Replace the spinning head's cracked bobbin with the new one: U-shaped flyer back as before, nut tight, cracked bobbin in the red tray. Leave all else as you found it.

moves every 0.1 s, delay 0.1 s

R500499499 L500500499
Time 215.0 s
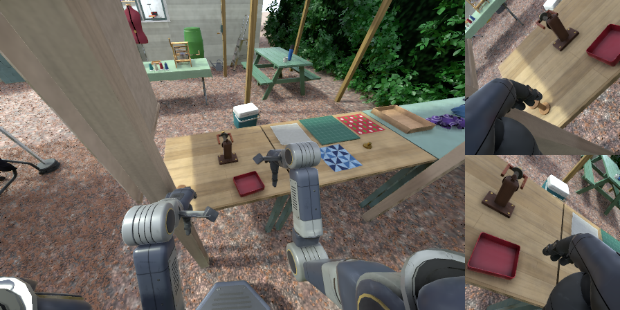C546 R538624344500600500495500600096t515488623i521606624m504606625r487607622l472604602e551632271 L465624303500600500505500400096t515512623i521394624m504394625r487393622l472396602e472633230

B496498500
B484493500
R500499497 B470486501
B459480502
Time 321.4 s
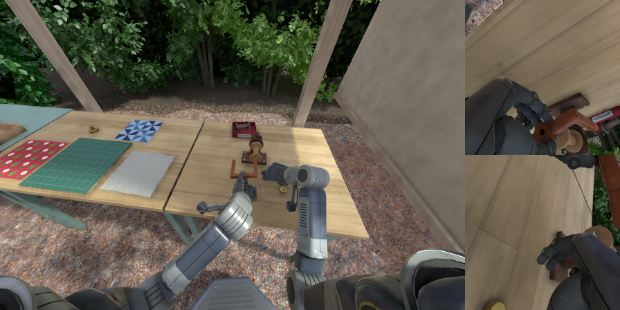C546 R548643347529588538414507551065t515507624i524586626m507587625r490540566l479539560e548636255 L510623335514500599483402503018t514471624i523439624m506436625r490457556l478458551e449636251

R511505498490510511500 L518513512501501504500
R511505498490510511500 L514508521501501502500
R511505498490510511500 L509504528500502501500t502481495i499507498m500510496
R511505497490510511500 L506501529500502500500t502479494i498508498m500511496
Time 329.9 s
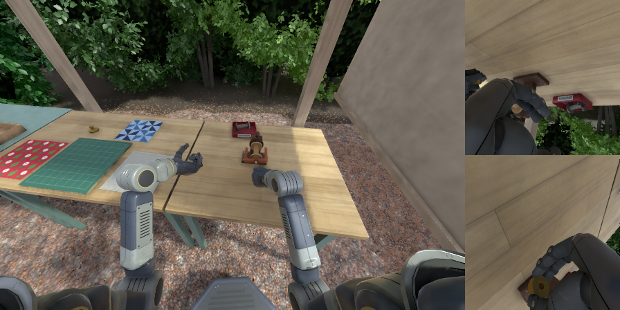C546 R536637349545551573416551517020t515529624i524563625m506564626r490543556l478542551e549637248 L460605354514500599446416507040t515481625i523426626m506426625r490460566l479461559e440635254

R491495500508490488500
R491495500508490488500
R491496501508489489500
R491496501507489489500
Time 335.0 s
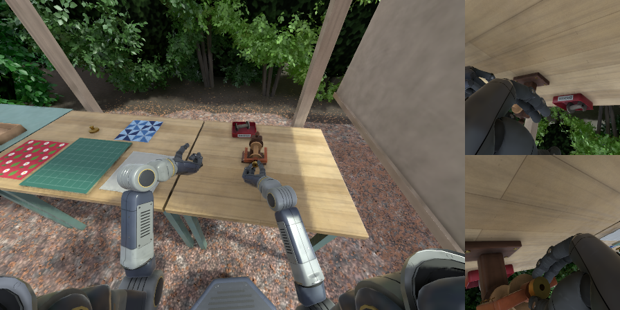C546 R524630358510501600428569507020t513528624i523561624m506563625r490543556l478542551e551638237 L460605354514500599446416507040t515481625i523426626m506426625r490460566l479461559e440635255

R501499500500500503500
R501499501500500501500
R500499501t504522493
hold
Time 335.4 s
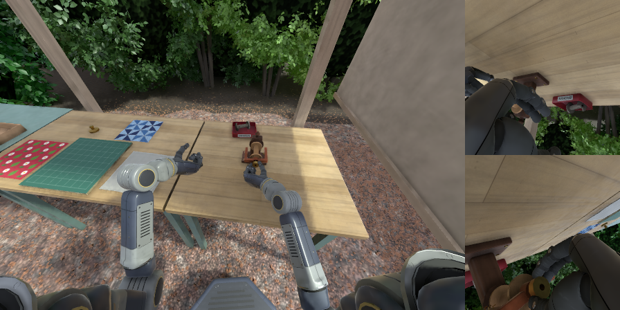C546 R525630358510500599420560508020t513528624i523561624m506564625r490543556l478542551e552637235 L460605354514500599446416507040t515481625i523426626m506426625r490460566l479461559e440635254

Rt504519494i499494498m500489495
Rt501508498i499497499m500495498
Rt499500500i500501500m500501500
Rt499498500i500502500m499502500
Rt500497500i500503500m500503500
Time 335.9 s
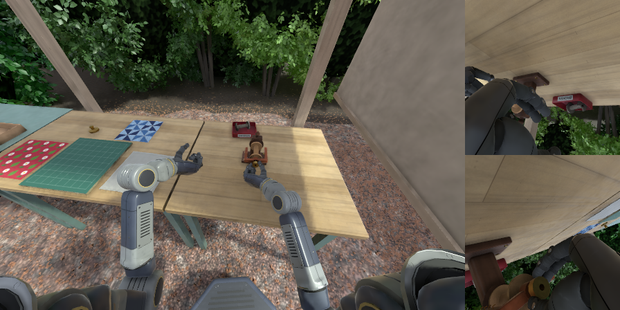C546 R525630358510500599420560508022t513527625i523562625m507565625r490543556l478542551e552637235 L460605354514500599446416507040t515481625i523426626m506426625r490460566l479461559e440635254

Rt500496500i500504500m500504500
Rt501491500i500511501m500510500r500498504l500499503
Ri500510501r500499504
Rt501495500i500508501m500507500r500498507l501498506
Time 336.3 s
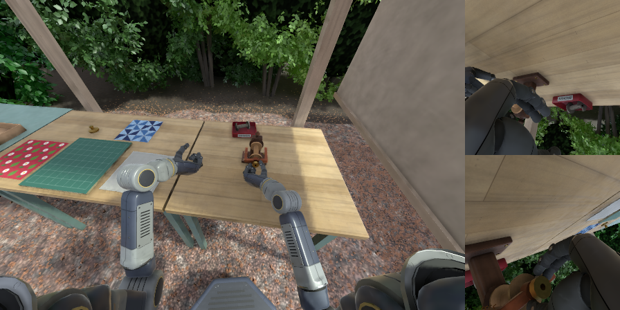C546 R525630358510500599420560508036t514520625i523570625m507572625r490542557l478541552e552637235 L460605354514500599446416507040t515481625i523426626m506426625r490460566l479461559e440635254

Ri500504500l500499503
Rt501500500r500500504l500500503
Rr500500502l500500502
Rr500500502
R495502499500502500500
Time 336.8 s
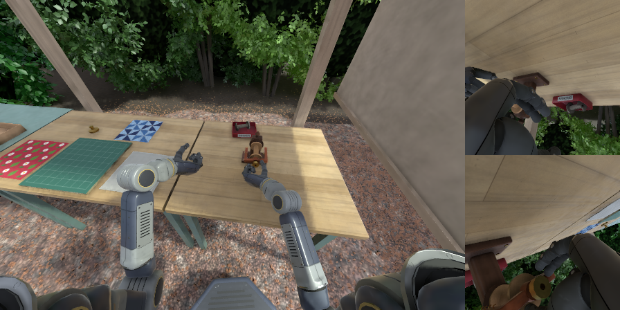C546 R525630358510500599420560508044t515517625i523576625m507576625r490541564l478540557e552637235 L460605354514500599446416507040t515481625i523426626m506426625r490460566l479461559e440635254

R490504500500504500500r500500502l501500501
R493508500500503496500
R499513499499501492500
R499516499498500490500r500499500l500499501
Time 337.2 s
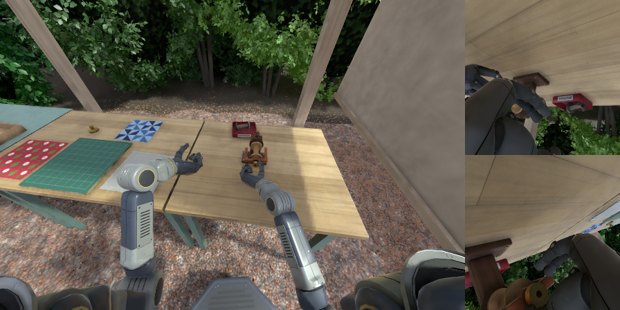C546 R522632358514499599422562511047t515515625i523576625m507576625r490541566l478540559e552637235 L460605354514500599446416507040t515481625i523426626m506426625r490460566l479461559e440635254

R496516499498499490500t501505500
R491513500498499489500t500507499
R487509501498500489500t498508499
R486502501499500489500t496507499
